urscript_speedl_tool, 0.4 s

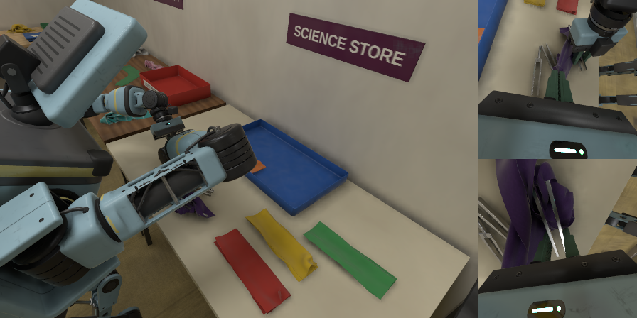R -208 690 653, -13 99 9, -55 1 -84, 22. L -208 587 783, 42 70 -58, -81 0 -58, 2. Base. Camera 714, 1 62 79, 100 -2 0

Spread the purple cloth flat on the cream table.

speedl(in_tool([0.002, -0.002, 0.015, 0.00, 0.00, 0.00]), a=5) # right
rq_move(223) # right
speedl(in_tool([0.000, 0.000, 0.000, 0.00, 0.00, 0.00]), a=5) # left
rq_move(255) # left
set_base([0.000, 0.000, 0.000])
